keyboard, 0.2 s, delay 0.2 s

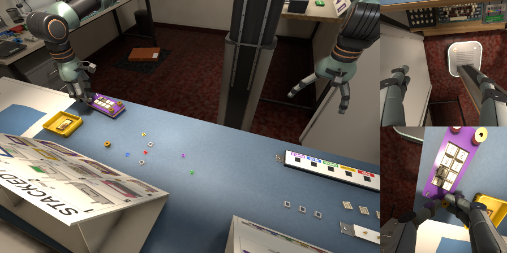R -382 422 532, 0 100 0, -5 0 -100, 6, tips 0 -12 145, 12 10 146, -12 11 146. L 389 409 466, 0 100 1, -87 -1 49, 126, tips 0 75 145, 12 -74 147, -12 -74 147. Base. Camera 471, -2 75 67, 100 3 0

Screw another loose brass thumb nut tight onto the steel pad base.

R> e23 x6
